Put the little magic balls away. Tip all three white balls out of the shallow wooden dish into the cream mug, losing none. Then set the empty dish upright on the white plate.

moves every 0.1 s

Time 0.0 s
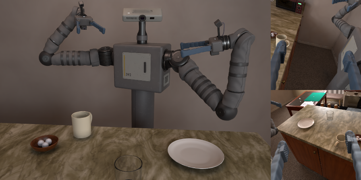C517 R440512560545536418413497451124e360554604 L550530508404519520517486598124e607601501

hold
L496501498
L491503496500500499500
L479505491499500497500
L467507485498499495500
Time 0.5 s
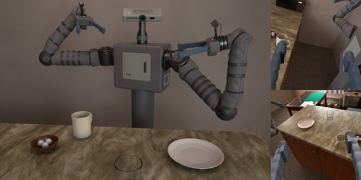C517 R440512560545536418413497451124e360554604 L545532506404521519517487598124e606602501

L455508480498499494500
L448508477498499493500e490489486
L444507475497499493500e486485481
L442505474497498493500
L442503474497498494500
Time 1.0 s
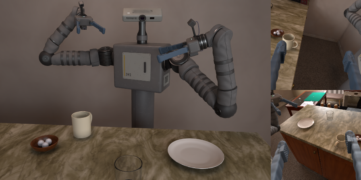C517 R440512560545536418413497451124e360554604 L521535495407533518515488598124e602595494

L442501474497498494500
L442500473497498494500e472475474
L442499473497498494500e467474474
L442498473498498494500e463474475
L442498474498498494500e462473478
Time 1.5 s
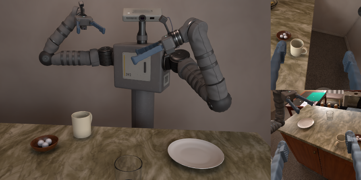C517 R440512560545536418413497451124e360554604 L497535484411542515512490599124e590583482

L442498474497498494500e460473480
L442499473497498494500e459473483
L442499473497498494500e458474485
L442501473497498494500
L442502474497498494500
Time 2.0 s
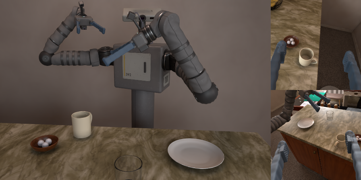C517 R440512560545536418413497451124e360554604 L468535471416553512510493599124e571571475

L442505474497498494500
L442507474498498495500
L442511474498498495500
L443516474497498495500e454485502
L445521475497498495500e454488504
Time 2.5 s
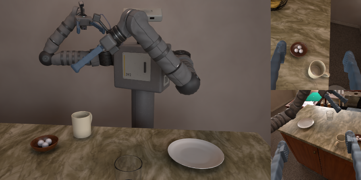C517 R440512560545536418413497451124e360554604 L445539461420560509508495600124e552560473

L447527477497499495500
L450533479498499495500
L455539481498498495500
L460546483498498495500
L465551486497498496500
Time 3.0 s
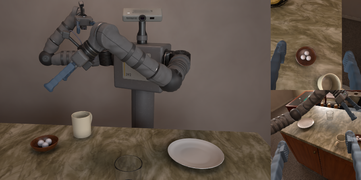C517 R440512560545536418413497451124e360554604 L422556451426567506506497600124e534558476

L470556488498499496500
L476559491498499496500e480524510
L481561494498499496500
L485560496
L489556497499499498500
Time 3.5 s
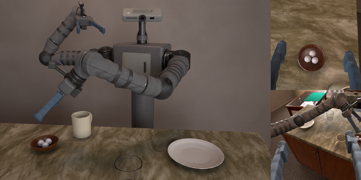C517 R440512560545536418413497451124e360554604 L412583447430572504505500600124e526568481

L493546498
L496533500
L498519500
hold
L500502500
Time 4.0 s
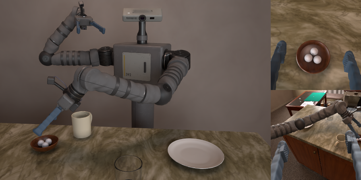C517 R440512560545536418413497451124e360554604 L411595447431572503505500600124e525575482

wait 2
L500501500
L498507500
L497514501
L494524501
L493530501
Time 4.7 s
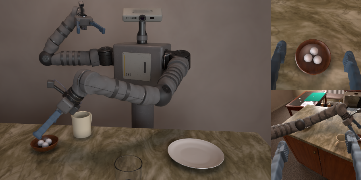C517 R440512560545536418413497451124e360554604 L410599447431572503505500600124e525577483

L492533501e493517509
L492531501e492517509
L493526501
L495522500
L496515501
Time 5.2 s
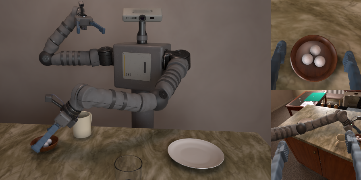C517 R440512560545536418413497451124e360554604 L407611447431572503505500600124e522583487

L497510501
hold
hold
hold
L500500500500500500460
L500501500500500500460
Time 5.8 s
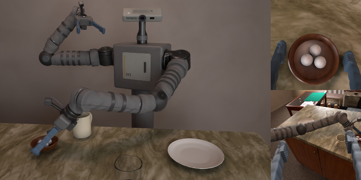C517 R440512560545536418413497451124e360554604 L406615448431572503504500600124e521584487

L500500500500500500460
L500500500500500500460
L500500500500500500460
L500500500500500500490
L501499500500500500490
L501496501500500500490
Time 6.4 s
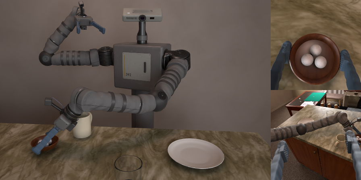C517 R440512560545536418413497451124e360554604 L406615448431572503504500600104e521584487

L502490502
L504476504501501499500
L507463507502501497500
L510452510505502492500
L513450512508503488500
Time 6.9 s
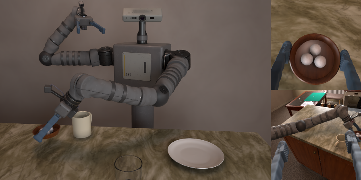C517 R440512560545536418413497451124e360554604 L409601450435576507506496600104e522577484

L517453516511502484500
L520458519512500483500
L524466523512496482500
L527474525512493483500e497471499
L529482527512490484500
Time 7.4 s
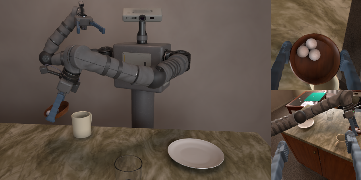C517 R440512560545536418413497451124e360554604 L417585459453586519500479598104e518556483

L530487528512488486500
L530492529512486487500
L529495529512485488500
L528499529512485489500
L528500527512484490500
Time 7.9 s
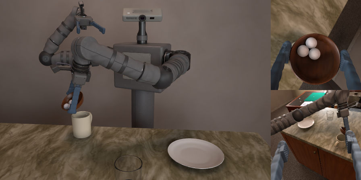C517 R440512560545536418413497451124e360554604 L431581472466590526473464590104e525556480

L526502526513484490500e516516495
L525502525514484491500
L521503522514486491500
L517503518513488492500
L511502512511492494500
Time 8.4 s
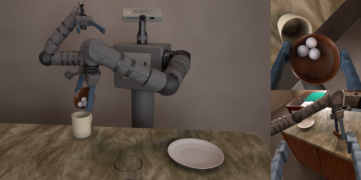C517 R441512560545536418413497451124e360554604 L441582482471588537448453572104e532562478

L507502507508495496500
hold
hold
hold
L499500500502498499500
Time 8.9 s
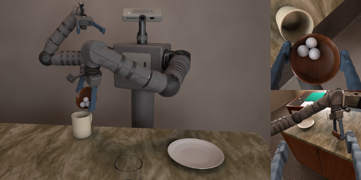C517 R440512560545536418413497451124e360554604 L443582484472587542444450566104e532564478

L498501500503495499500
L496501499507490498500
L494501498509487497500
L494501498511486496500
L494500498511487496500
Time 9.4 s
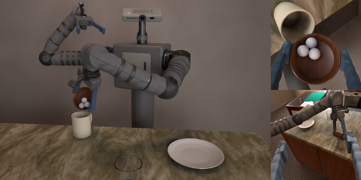C517 R440512560545536418413497451124e360554604 L441583484469582547432446549104e531567478

L495499497511488497500
L496499497510490498500
L497499497509491499500
L497499497509493499500
L498499497509493499500
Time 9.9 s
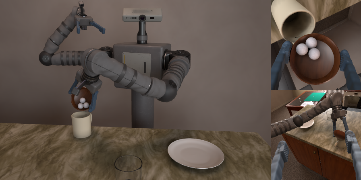C517 R440512560545536418413497451124e360554604 L439582482464575555424442529104e530570479

L498499497509494499500
L498498497508494499500e497508503
L498498497508495500500
L498498497509495500500
L499499496509495500500
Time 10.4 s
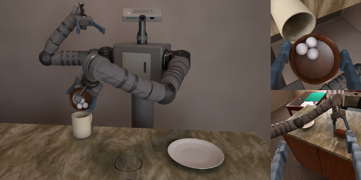C517 R440512560545536418413497451124e360554604 L438582481459568561422440514104e529573480

L499498496509495500500
L499499496509495500500
L499499496511495500500
L499499495512495500500
L499499496511496500500
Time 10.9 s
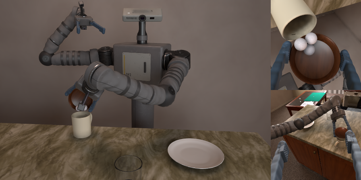C517 R440512560545536418413497451124e360554604 L438581479454557568421439498104e529576481

L499499497509497500500
hold
L500500499
hold
hold
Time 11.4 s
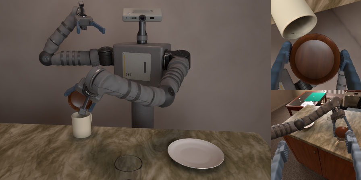C517 R440512560545536418413497451124e360554604 L438581478453553571421439493104e528577482

L505496498498500501500
L512492495495501501500
L526490489490502502500
L538492483485504502500
L547496479482504503500e541495487
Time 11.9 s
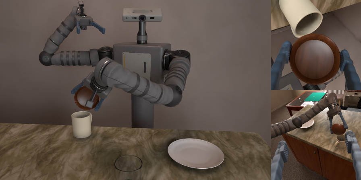C517 R440512560545536418413497451124e360554604 L448578474453561564423437504104e536575479

L551500478481505503500
L552505478480505503500
L552507478480505502500
L552508478480505502500
L551509477480505503500e550500499
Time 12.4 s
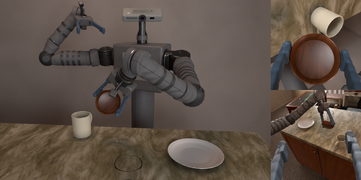C517 R440512560545536418413497451124e360554604 L471580464454576545427438529104e558574475

L551510477480505503500
L550511478480505503500
L550512478479504502500
L550512478479504503500
L549512478479504503500e550507515
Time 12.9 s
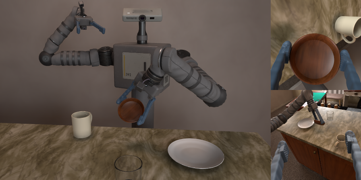C517 R440512560545536418413497451124e360554604 L494586453452585521433448553104e582575478

L548512478480505503500
L548512478480505502500
L548512478479505502500
L547513479479504503500
L546513479479504503500e547511532
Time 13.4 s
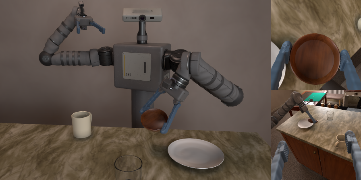C517 R440512560545536418413497451124e360554604 L514591445449586499439464571104e605578488

L546514479479504503500
L545514479479504503500
L544514480479504503500
L543515481479504503500
L544518481480504503500e537505543
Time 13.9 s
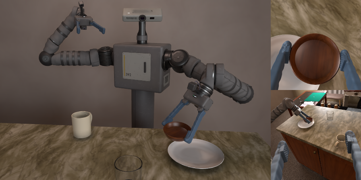C517 R440512560545536418413497451124e360554604 L536598434443577473446490583104e625581505

L544523481483504502500e529509541
L538527484489502501500
L528529488
L516527493498500500500
L508522497
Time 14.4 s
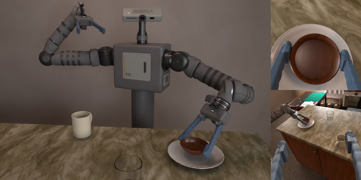C517 R440512560545536418413497451124e360554604 L549610429440572464449500586104e633586518

L503515500
L501510500
hold
hold
hold
hold
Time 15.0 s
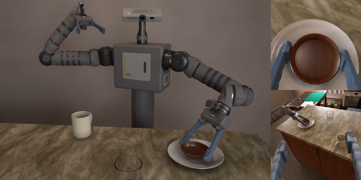C517 R440512560545536418413497451124e360554604 L550613428441572464448500586104e633588519

L500500500500500500520
hold
hold
hold
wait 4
L501498501
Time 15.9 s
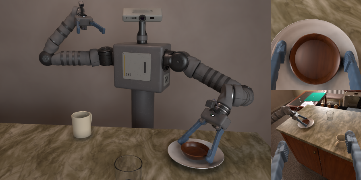C517 R440512560545536418413497451124e360554604 L550613428440572464448500586124e633588519

L502493502
L506483504
L512471507
L519460511e511482507
L524455515e512484510
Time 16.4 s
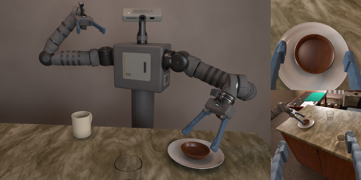C517 R440512560545536418413497451124e360554604 L555602432441572464448500586124e636583521

L528454517e511488511
L529456517e509490510
L526463515
L519473512
L512483507
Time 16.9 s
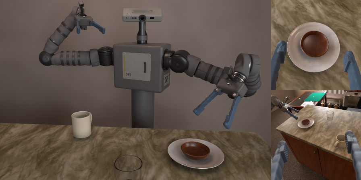C517 R440512560545536418413497451124e360554604 L566585438440572464448500586124e640580525

hold
L502497501
hold
hold
hold
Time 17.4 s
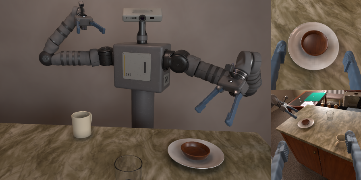C517 R440512560545536418413497451124e360554604 L567584439440572464449500586124e640579526

hold
hold
hold
hold
hold
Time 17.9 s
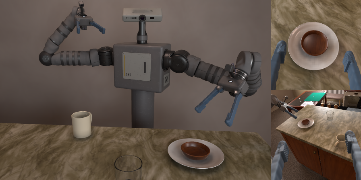C517 R440512560545536418413497451124e360554604 L567584439440572464449500586124e640579526

done
